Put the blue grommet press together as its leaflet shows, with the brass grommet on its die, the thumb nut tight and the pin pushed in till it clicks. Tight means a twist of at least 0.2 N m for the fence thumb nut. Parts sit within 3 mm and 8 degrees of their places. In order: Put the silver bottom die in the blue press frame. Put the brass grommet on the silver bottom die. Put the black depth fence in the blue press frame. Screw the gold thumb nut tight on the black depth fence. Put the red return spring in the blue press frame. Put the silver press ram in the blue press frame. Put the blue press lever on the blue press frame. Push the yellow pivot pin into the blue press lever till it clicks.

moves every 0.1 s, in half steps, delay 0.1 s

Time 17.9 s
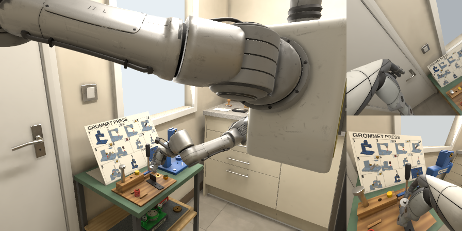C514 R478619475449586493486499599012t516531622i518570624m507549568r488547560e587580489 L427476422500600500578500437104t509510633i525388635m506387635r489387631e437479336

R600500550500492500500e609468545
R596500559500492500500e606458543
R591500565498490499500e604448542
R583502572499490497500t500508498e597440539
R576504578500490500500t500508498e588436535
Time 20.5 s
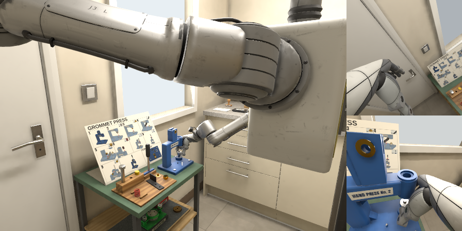C514 R507629538453586480461500592012t517531622i518570624m507549568r488547560e622553513 L428476422500600500578500437104t509510633i525388635m506387635r489387631e437479336

R501508498t500508498
R502512496t500508498
R502512496t500508498
R501510498t500508498
R500506500t500508498
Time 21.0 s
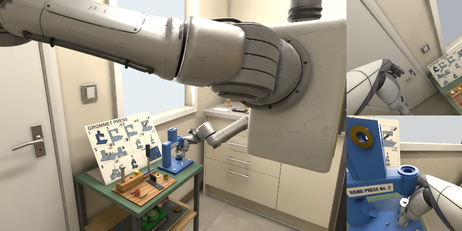C514 R506632538453586480461500592012t517531622i518570624m507549568r488547560e621555512 L428476422500600500578500437104t509510633i525388635m506387635r489387631e437479336

Rt500508498
Rt499508498
R501498498t499508498
Rt499508498
Rt500504499i501496499
Rt500501500i500499500
Rt500499500i500501500
hold
Rt500499500i500501500
Rt500499500i500501500
Rt499495500i499505500m500500501r500500501
Rm500499505r500498505
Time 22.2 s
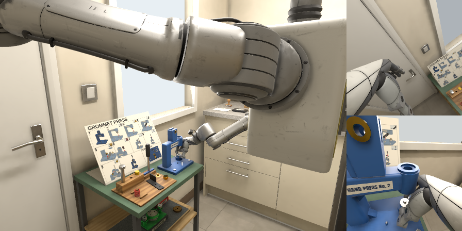C514 R506633538453586480461500592016t516529622i518572624m507549568r488547560e621556511 L427476422500600500578500437104t509510633i525388635m506387635r489387631e437479336

Rm500498508r500499505
Rm500499508r500499506
Rm500500506r501499505
Rm500500504r501498505
R506488501e499488506
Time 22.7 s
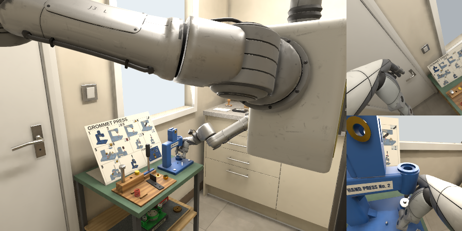C514 R506633538453586480461500592022t515524622i517577624m507547578r489545568e621556511 L428476422500600500578500437104t509510633i525388635m506387635r489387631e437479336

R515474505r500499502e509474513
R539464503500504500500e532470511
R569466490500512500500e559474501
R579462469500518500500e572476492
R569456438500520500500e563482488
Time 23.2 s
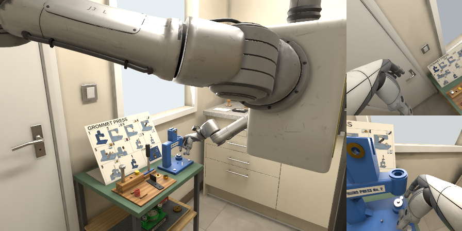C514 R514627538452586482465500594022t515524622i517577624m507547580r489543571e629550513 L427476423500600499578500437104t509510633i525388635m506387635r489387631e437479336

R536460413500520500500e535502488
R492474399500518500500e492536485
R456490397500518500500e451564481
R434502400498516499500e425578476
R426512408498514499500e411582469
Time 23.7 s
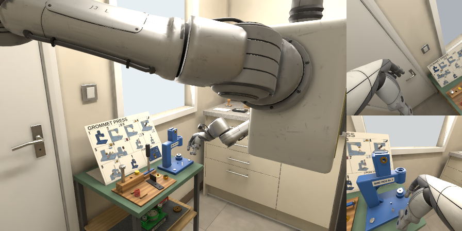C514 R519619517449586491482499598022t515524622i517577624m507547580r489543571e634554509 L428475422500600500578500437104t509510633i525388635m506387635r489387631e437479336

R424516409500514500500e403580463
R425522411500514500500e398576454
R421526419500514500500e395570446
R416532438500514500500e395558446
R411538473500514500500e396538453
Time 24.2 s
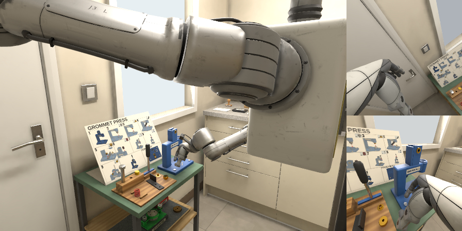C514 R499625495449586497495500600022t515524622i517577624m507547580r489543571e610575498 L428476422500600499578500437104t509510633i525388635m506387635r489387631e437479336

R422536501500512500500e414520466
R444524520e442506482
R470512521501504503500e468500494
R491504514
R502498505500500500500
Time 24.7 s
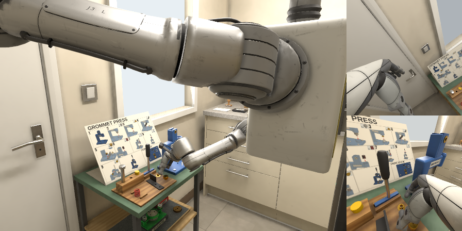C514 R481633494449586502504500600022t515524622i517577624m507547580r489543571e591580490 L427476422500600500578500437104t509510633i525388635m506387635r489387631e437479336

hold
hold
R497512501t501503500i501496500
R496526500t500502500i500497499
R496528500t500509498i501491497m500500498r500500498
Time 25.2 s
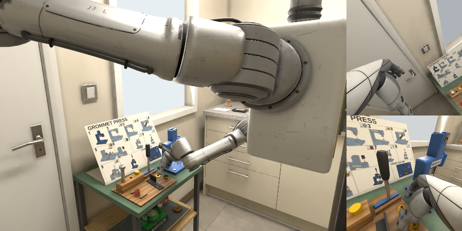C514 R481633495449586502504500600021t515525622i517576624m507547580r489543571e590580490 L427476422500600500578500437104t509510633i525388635m506387635r489387631e437479336

R498522499t500502500i500499500m500500501r500501500
R498516499t500504499i500496499m500501500
R498512499t500498501i500502501m500500501r500500501
hold
hold
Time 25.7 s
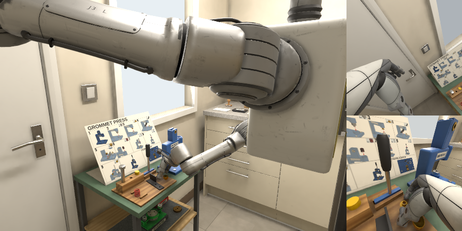C514 R479640495449586502504500600012t516530621i518570623m507547580r489544571e589582487 L427476422500600500578500437104t509510633i525388635m506387635r489387631e437479336

Ri499502501
hold
Rt500500501i500500501
Rt500504501i500496501
hold
Rt501505500i501495500
Rt501505500i501495500
